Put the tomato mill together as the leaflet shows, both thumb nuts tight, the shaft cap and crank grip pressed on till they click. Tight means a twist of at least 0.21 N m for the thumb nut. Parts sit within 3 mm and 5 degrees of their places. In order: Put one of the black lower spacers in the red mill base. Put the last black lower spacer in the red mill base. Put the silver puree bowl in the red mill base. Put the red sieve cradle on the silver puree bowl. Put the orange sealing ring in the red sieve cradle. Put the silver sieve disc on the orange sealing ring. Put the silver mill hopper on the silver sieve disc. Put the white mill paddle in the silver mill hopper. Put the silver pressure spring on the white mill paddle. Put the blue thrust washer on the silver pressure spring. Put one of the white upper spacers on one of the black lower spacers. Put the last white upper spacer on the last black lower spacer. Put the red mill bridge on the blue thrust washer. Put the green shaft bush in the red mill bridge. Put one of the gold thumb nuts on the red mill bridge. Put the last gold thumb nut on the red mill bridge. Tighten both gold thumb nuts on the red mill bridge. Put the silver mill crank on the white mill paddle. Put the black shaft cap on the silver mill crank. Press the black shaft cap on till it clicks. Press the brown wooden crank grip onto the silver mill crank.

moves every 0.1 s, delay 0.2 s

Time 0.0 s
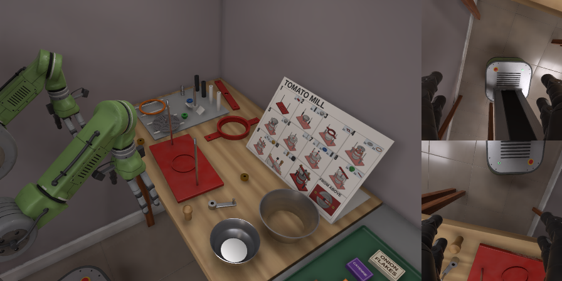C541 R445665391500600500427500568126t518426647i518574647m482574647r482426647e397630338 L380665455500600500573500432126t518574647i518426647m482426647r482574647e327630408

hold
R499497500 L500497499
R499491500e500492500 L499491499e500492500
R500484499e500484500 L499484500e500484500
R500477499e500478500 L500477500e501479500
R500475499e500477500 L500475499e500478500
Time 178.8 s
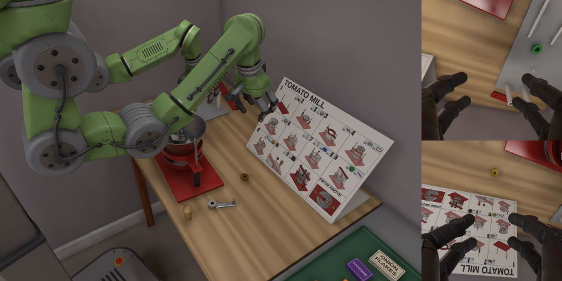C541 R530623431521595523427500569043t519471646i518530646m482530646r482470646e460604383 L492653501520595522427500568069t519546647i518461647m482465647r482536647e410607456

L512522547507500493500t500496500i500502500
L512520543507500493500t500497500i500509499m500508499r500492499
L509516533506500494500t500498500i500502500m500501500r500499500
L505510523504500495500t500495500i500501500
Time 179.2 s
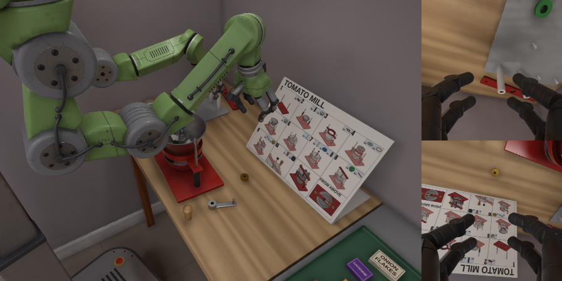C541 R530623431521595523427500569043t519471646i518530646m482530646r482470646e460604383 L499663522528591532427499568050t519535647i518469647m482470647r482530647e414607464

L502505511t500499500i500499500m500498500r500501500
Lt500496499i500507498m500506499r500494499
Lt500498500i500499500m500499500r500501500
Lt500498500
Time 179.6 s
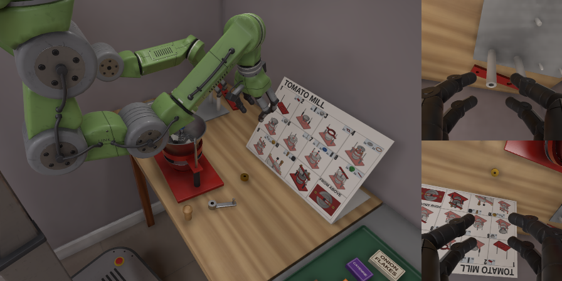C541 R530624431521595523427500569043t519471646i518530646m482530646r482470646e460604383 L502668533534587536427500568044t519531647i518472647m482472646r482528646e416606468

L499499500
hold
L499505500e501507501
L500514501e503506502
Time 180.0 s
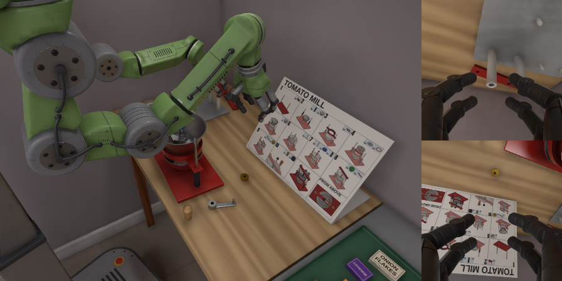C541 R530623431521595523427500569043t519471646i518530646m482530646r482470646e460604383 L502668532534587537427500568042t519529646i518472647m482472646r482528646e416606468

L500519501500501500500e504501503
L500515501
L497515499
L498509499
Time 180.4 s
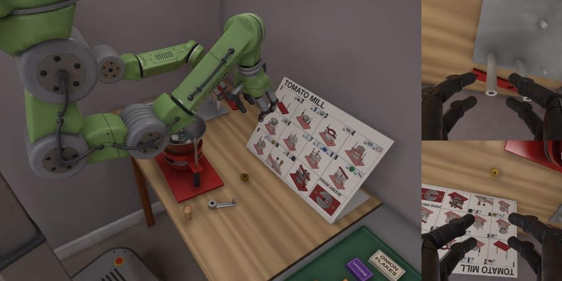C541 R530623431521595523427500569043t519471646i518530646m482530646r482470646e461605383 L503673533534587537427500568042t519529646i518471647m482471646r482529646e417607469

L498505499
hold
hold
hold
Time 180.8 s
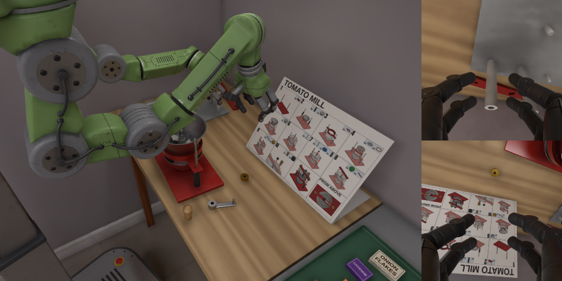C541 R530623431521595523427500569043t519471646i518530646m482530646r482470646e461605383 L503678533534587536427500568042t519529646i518471647m482471646r482529646e417608469

hold
hold
L499497499
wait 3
L498498500t500495500i500506500m500505500r500495500
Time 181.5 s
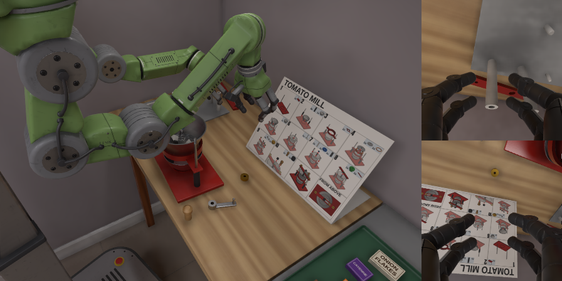C541 R530623431521595523427500569043t519471646i518530646m482530646r482470646e461605383 L503678533534587536427500568042t519529646i518471647m482471646r482529646e417608469

Lt500489500i500511500m500511500r500489500
Lt500488500i500512500m500512500r500488500
Lt500488500i500513500m500512500r500488500
Lt500498499i500503499m500502499r500497499
Lt500494498i500510497m500510497r500490497
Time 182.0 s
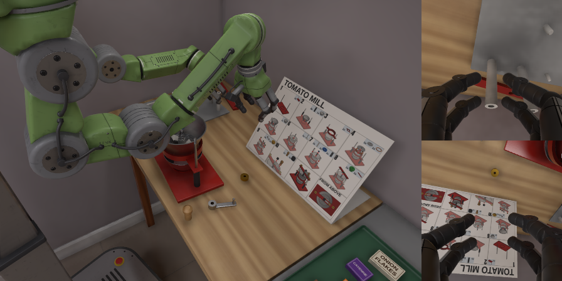C541 R530623431521595523427500569043t519471646i518530646m482530646r482470646e461605383 L503678533534587536427500568024t519520647i518480647m482480647r482520647e417608469

Lt500496500i500504500m500501500r500499500
Lt500496499i500506498m500506498r500494498
Lt500494497i500511495m500514494r500486494
Lt500490494i500517491m500521490r500479490
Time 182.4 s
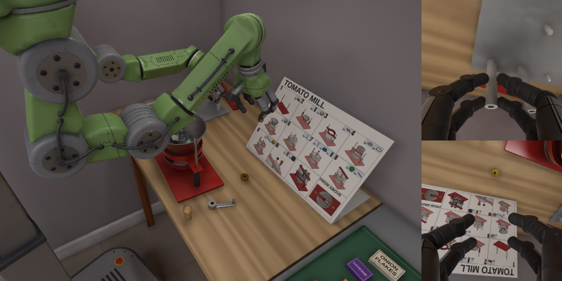C541 R530623431521595523427500569043t519471646i518530646m482530646r482470646e461605383 L503678533534587536427500568007t519512645i518489645m482485646r482515646e417608469

Lt500491496m500520491r500480491
Lt500493497i500510495m500519492
hold
hold
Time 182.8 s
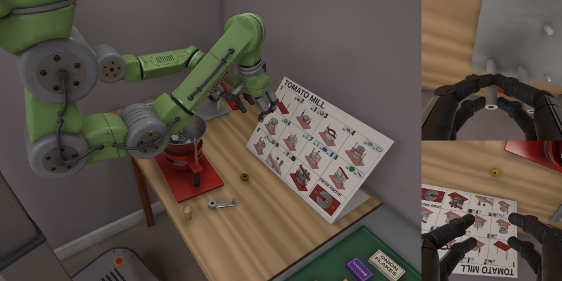C541 R530623431521595523427500569043t519471646i518530646m482530646r482470646e461605383 L503678533534587536427500568000t519508643i518496642m482486645r482514645e417608469

hold
L499484499
L498469497501499500500
L496461487501495500500
L492461475500491500500
L491461465500488500500
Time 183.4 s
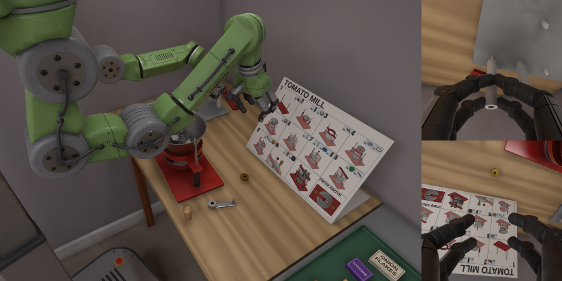C541 R530624431521595523427500569043t519471646i518530646m482530646r482470646e461605383 L503671533534586537427500568000t519508643i518496642m482486645r482514645e416608468

L490465461500486500500
L490467459500485500500
L490468459499485501500
L490468459499485501500
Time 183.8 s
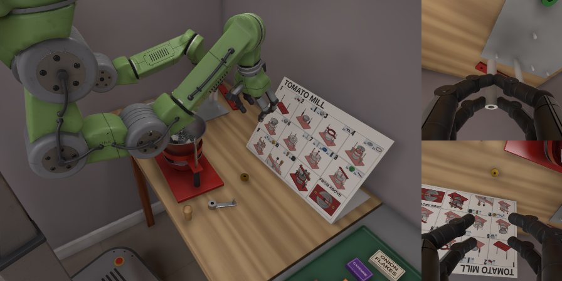C541 R530623431521595523427500569043t519471646i518530646m482530646r482470646e461605383 L499656520529586542417500556000t519508643i518496642m482486645r482514645e412611459

L490468459500485501500
L489468459500485501500
L489467459500485501500
L489467459500485501500
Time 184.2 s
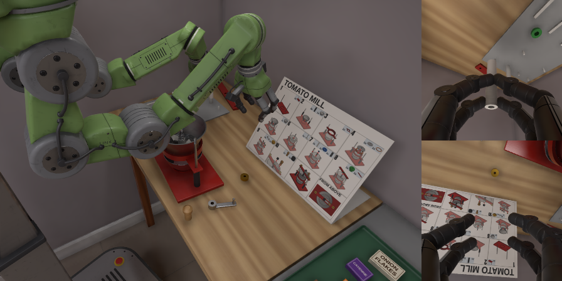C541 R530624431521595523427500569043t519471646i518530646m482530646r482470646e461605383 L495643503519586547407500537000t519508643i518496642m482486645r482513645e412609451

L489467459499485501500
L490468459499485500500
L490469461500485500500
L491474468500487501500
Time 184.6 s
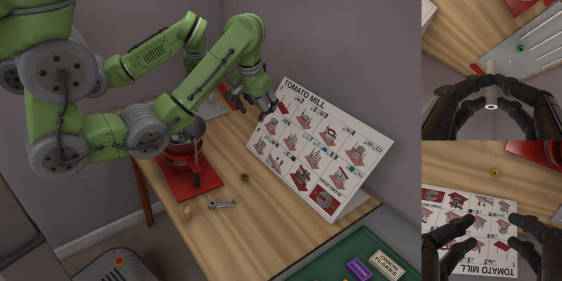C541 R530623430521595523427500569043t519471646i518530646m482530646r482470646e461605383 L491629486509586550401500517000t519508643i518496642m482486645r482513645e414603443

L493480475499490501500
L495488486
hold
L498499500
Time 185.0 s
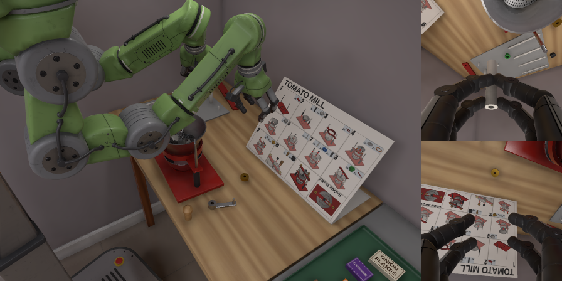C541 R530623430521595523427500569043t519471646i518530646m482530646r482470646e461605383 L488618472500586551400501499000t519508643i518496642m482486645r482513645e416594437

hold
hold
hold
hold
